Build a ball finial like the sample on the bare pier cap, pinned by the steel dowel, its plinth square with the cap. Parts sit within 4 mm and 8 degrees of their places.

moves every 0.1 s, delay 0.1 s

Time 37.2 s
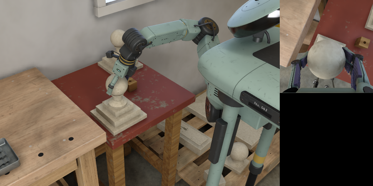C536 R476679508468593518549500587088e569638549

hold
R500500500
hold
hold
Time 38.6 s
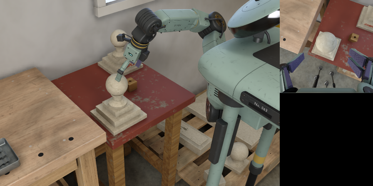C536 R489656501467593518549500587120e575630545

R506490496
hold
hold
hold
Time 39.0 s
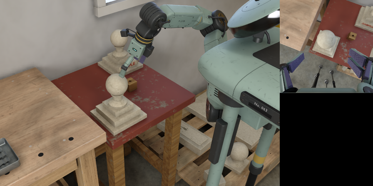C536 R492653500468593518549500587120e576628544

R500500500
hold
hold
hold
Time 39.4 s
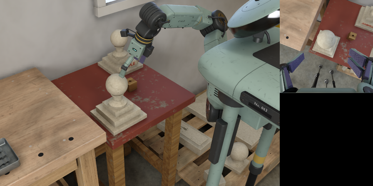C536 R492653500468593518549500587120e576628544

hold
hold
hold
hold
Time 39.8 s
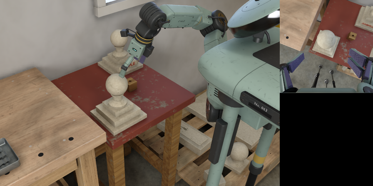C536 R492653500468593518549500587120e576628544

done
